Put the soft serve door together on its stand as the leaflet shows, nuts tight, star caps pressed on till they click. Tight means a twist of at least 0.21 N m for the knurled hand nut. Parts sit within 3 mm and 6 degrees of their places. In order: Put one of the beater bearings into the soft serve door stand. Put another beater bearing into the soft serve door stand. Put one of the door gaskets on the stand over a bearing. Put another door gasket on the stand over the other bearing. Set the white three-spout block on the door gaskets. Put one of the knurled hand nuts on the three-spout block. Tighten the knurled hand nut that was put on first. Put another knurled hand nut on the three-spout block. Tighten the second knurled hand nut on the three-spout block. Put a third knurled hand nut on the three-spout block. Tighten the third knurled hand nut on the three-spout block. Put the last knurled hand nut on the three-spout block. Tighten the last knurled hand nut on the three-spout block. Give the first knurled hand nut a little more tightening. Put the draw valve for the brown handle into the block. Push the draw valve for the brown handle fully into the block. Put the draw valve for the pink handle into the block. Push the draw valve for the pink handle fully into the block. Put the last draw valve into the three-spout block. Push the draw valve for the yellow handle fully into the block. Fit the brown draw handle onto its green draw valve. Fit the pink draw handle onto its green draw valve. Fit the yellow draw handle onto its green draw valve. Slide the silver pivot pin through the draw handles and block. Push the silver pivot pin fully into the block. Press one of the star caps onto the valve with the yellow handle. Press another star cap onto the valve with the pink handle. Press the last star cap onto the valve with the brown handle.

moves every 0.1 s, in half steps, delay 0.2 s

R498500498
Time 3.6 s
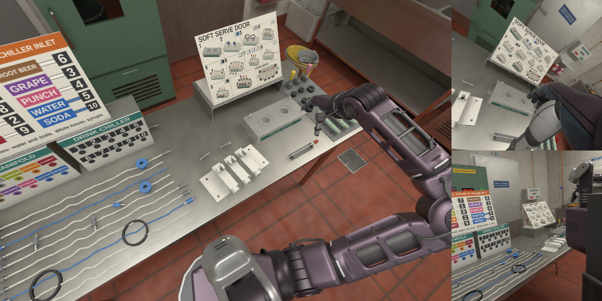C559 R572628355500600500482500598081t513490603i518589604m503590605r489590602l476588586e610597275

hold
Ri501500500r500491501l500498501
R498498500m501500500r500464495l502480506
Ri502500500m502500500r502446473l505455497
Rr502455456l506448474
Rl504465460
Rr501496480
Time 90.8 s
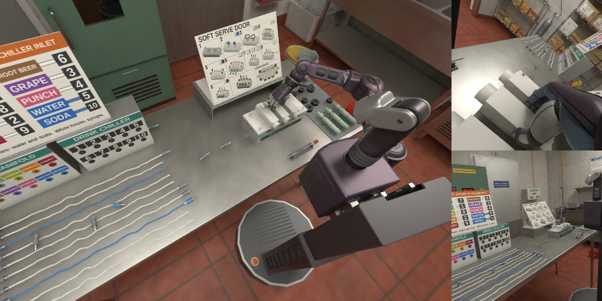C559 R571692425501600497416499446034t512516604i517562605m504562605r489563602l477558591e647648412

R500502496t500518496i500490498m500495499r501498500l500499500
Rt501500500i500500501m500500501r500501500l500501500
Rt500498500i500502500m500502500r500502500l500502500
Rt500497500i500504500m500504500r500505500l500504500
Rt500492499i500508499m500509499r500507500l500510500
Rt500493499i500508499m500510499r500509500
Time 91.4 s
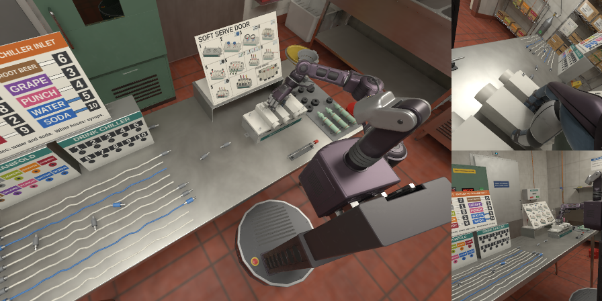C559 R571692425501600497416499446038t512513605i517564606m504563606r490564602l477559592e647648412

Rt500497500i500503500m500511500r500509500l501506500
Rt500501500i500499500m500511500l500504500
R496492494m500511500r500506499
R494478494t501501500m500511500
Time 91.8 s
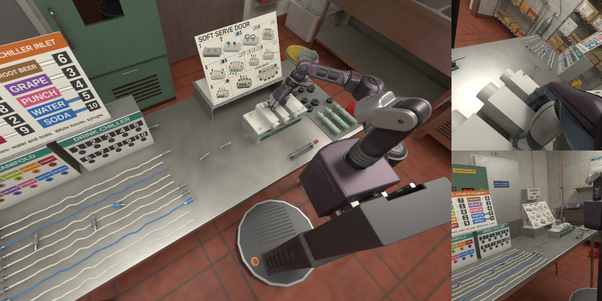C559 R571692426501600497416499446047t512509604i517571605m504567605r490571602l477569592e647648412

R494460494m500511500
R494446494m500501500
R496446494m500493500
R498456498m500491500r500498500e500456498
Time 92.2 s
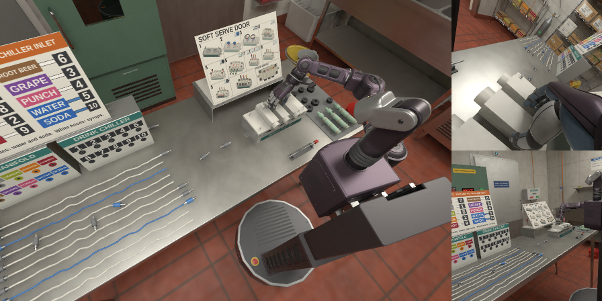C559 R571687425501600497416499446051t513510604i517569605m503578605r490572602l477571592e647646412

R500472500r500494501e502464498
Re502476498
hold
hold
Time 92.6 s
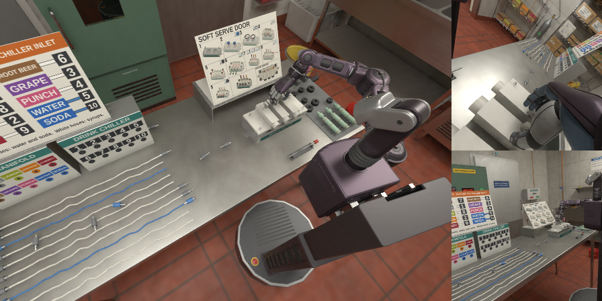C559 R571680425501600497416499446047t513510604i517569605m504569605r490572602l477571592e647639412

Rr500499500
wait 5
Rt500499500i501501500
Rt500495501i501506501m500503501r500495499l500499500
Rt500488501i502510501m501510501r500480490l502485499
Rt500483500i502516500m501517501r501466471l505467487
Rt500484498i502515498m502517500r502471458l505464470
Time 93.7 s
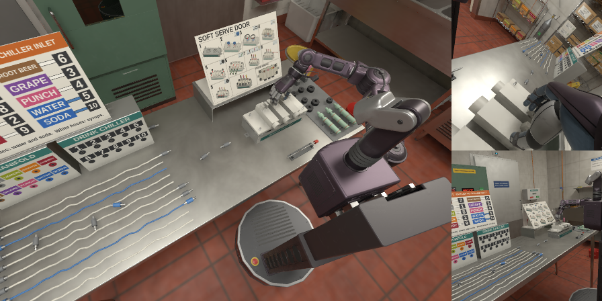C559 R571680425501600497416499446048t513509604i518571605m504569605r490568602l477571592e647639412

Rl503477462
Rl500493473
Rl500500488
Rr500500496l501500495
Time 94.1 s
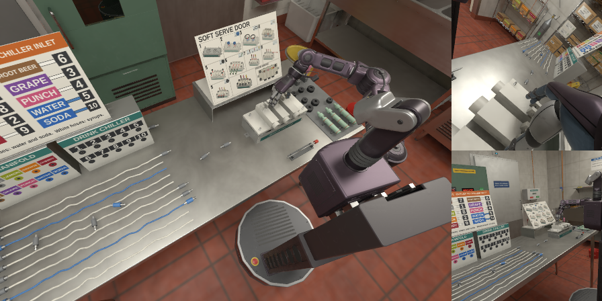C559 R571680425501600497416499446081t513491604i520588605m505588606r491534563l482532565e647639412

R510500499500504500500t500517502i500488501m500489500l501500497
R528502500500508500500
R556506502502516500500t500515501i500488500m500489500
R583510503502522500500t500510500i500490500m500489500
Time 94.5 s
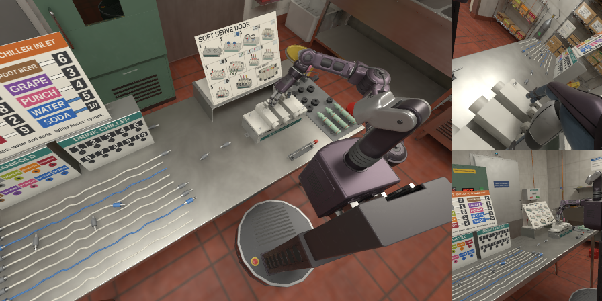C559 R571680425501600497416499446081t513492604i520587605m506587606r492533556l482532551e648639411

R599512512502528500500t500504500i500490500m500488500
R606512526500530500500t500505500i500495500m500494500
R600512546500532500500i500496500m500495500e571504464
R589514563502530498500t500508499m500497499l500500499
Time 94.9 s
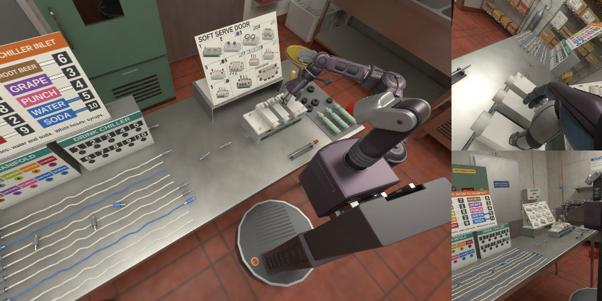C559 R586682427500600498409500459050t513509605i520571606m506572606r492533556l482532550e663640407

R577512580502528498500t500501500m500498500
R565512591502526498500t500509499i500494500m500494499r500501499
R556518598502524500500t500498500i500500499m499500500r500501500
R550532594502522500500i500501500m500501500
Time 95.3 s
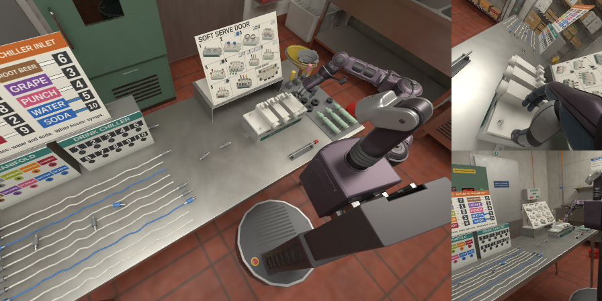C559 R605684439500600499402500479040t513514605i520567606m505567605r492533555l482533550e674642401

R538554575502518498500t500495500r500500501
R524576548502512498500i500501500
R510580523e481532510
R501564508502502500500
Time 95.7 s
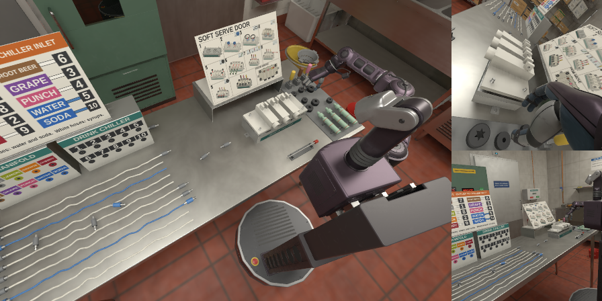C559 R616691457500600499400500494041t513513604i520567605m505566605r492534555l482533550e670645404

R498540500
hold
hold
hold
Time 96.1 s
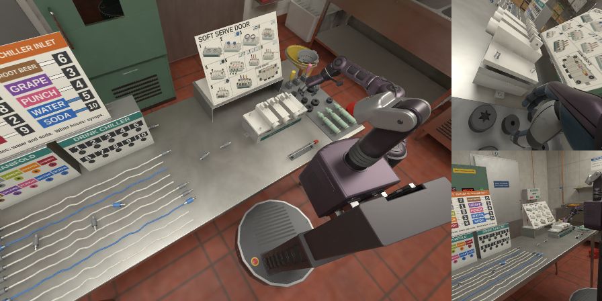C559 R617704461500600499400500497042t513512604i520566605m505567605r492534556l482533550e667651405

R500510498
R500522498
R498532498502500500500
R498532498
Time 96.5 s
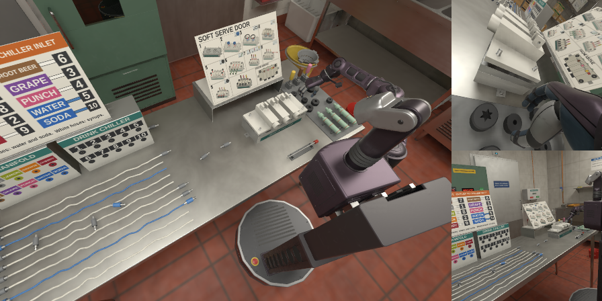C559 R618706461500600500400500497042t513512604i520566605m505567605r492534556l482533550e667652405

R498528498
R500520498
R500512498
hold
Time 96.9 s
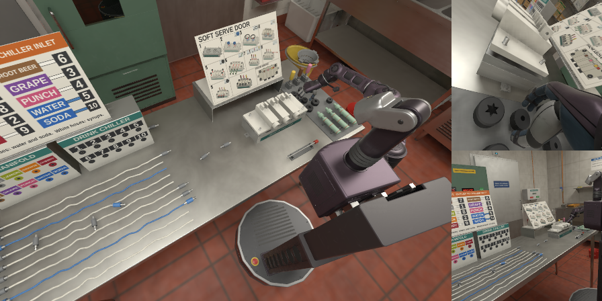C559 R617712461500600500400500497042t513512604i520566605m505567605r492534556l482533550e666655405

hold
Rt500506500i500494500m500494500
Rt500512500i500488500m500488500
Rt500512500i500488500m500488500
hold
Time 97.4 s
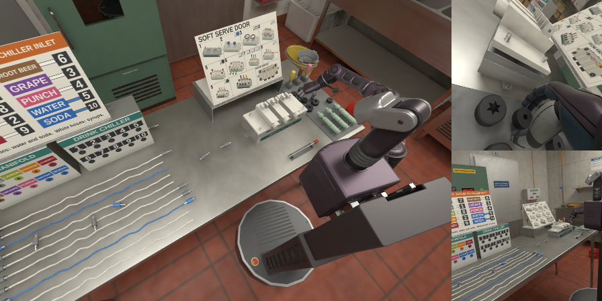C559 R618714461500600500400500497040t513513604i520565605m505566605r492534556l482533550e666656405

Rt500504499i499500500m500499499r500500499
Rt501510497i499498499m500498498r500500497l500501498
Rt502515495i499495498m500495497l501500498
Rt501514496
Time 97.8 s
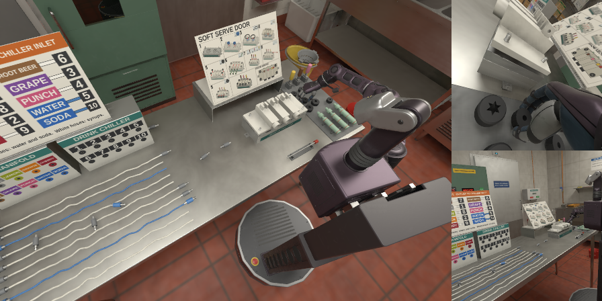C559 R618713461500600500400500497026t512519605i520557606m506558606r492534556l482533550e666656405

Rt501514496i499491497m499491497r500500498l501501498
Rt501514497i499491498r500500498l501500498
Rr500500498
Rr500500498l500500498
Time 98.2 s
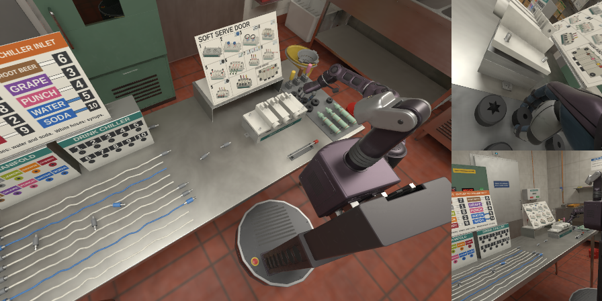C559 R618714461500600500400500497025t513521604i520558605m505558605r492534553l483533547e666656405

R498488496
R498472496m500493498r500500498l500500498
R488450495500494500500
R473434494500486500500e489468507
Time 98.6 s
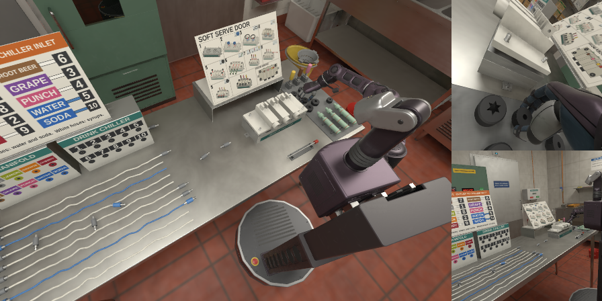C559 R618713461500600500400500497024t513521604i520557605m505557605r492534550l482533545e666656405

R458424481500476500500r500501498l500501499e485460509
R451426460500464498500
R457436435500454498500e498464504
R469448416500452500500
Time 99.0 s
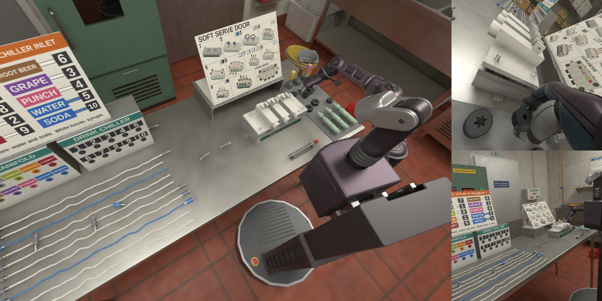C559 R613701460500600501401500489024t513521604i520557605m505557605r492534549l482533544e665650406

R481460407498454500500
R487464409498454500500r499501499l500501500
R488474425498462500500
R492486448498476500500e506452494
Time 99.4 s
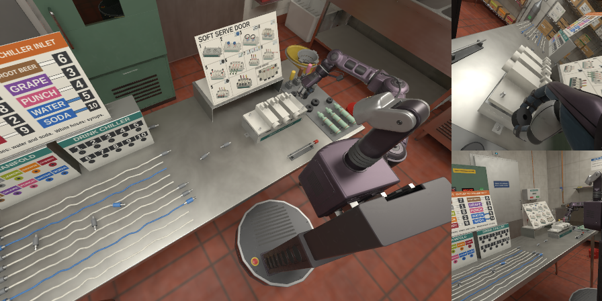C559 R606691445500600501409501458024t513521604i520557605m505557605r492535548l482534543e667644405

R496496470498486500500
R497498486
hold
hold
